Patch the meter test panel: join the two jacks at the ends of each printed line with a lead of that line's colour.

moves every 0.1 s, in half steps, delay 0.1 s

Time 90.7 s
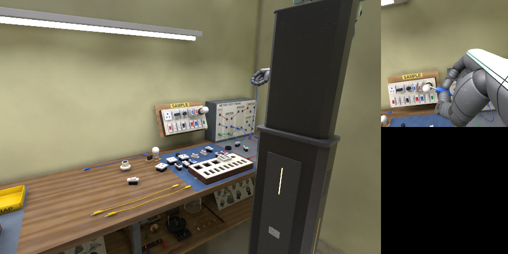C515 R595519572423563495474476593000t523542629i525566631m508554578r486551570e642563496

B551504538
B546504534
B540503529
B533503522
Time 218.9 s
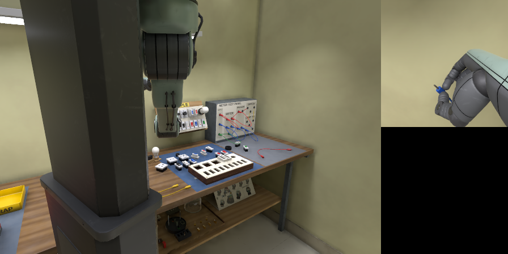C515 R410527546418555485470481594000t523541629i525566631m508554578r486551569e477554457

R554442414494504496500t501506497i501494497m500500499r500501499
R564458405498500496500t501507497
R570468403500494494500t501508496i501493496r500501498
R576478403502492494500m500500499
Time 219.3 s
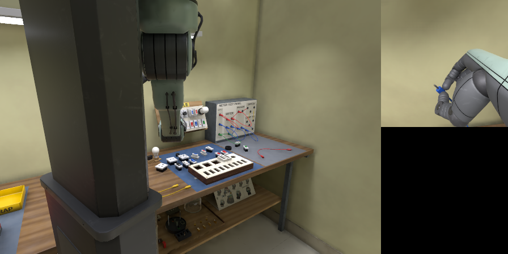C515 R423515526419556486473485595000t523541629i525566631m508554577r486552568e482557454

R578484402502490494500
R580490404502488494500
R576492415504488494500
R563496431504490494500
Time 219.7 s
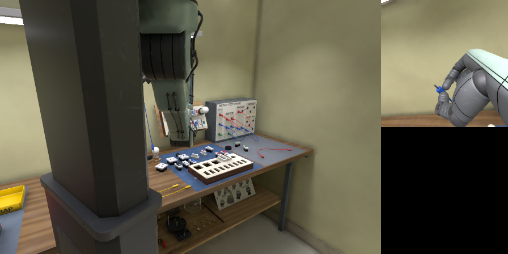C515 R440511505422560483467484593000t523541629i525566631m508554576r486552567e492561451

R542498454502492496500
R517500479
hold
Rt501507497i501494497
